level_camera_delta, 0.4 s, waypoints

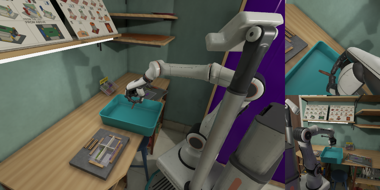R -33 497 768, 3 100 7, -94 1 34, 0, tips 25 53 155, 26 77 157, 10 64 89, -14 61 80, -31 59 72. Base. Camera 652, 2 49 87, 100 -4 0

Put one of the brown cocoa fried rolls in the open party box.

R452496415512500497500t501506497i501494497m500500500r500500499l501500500 B500500500
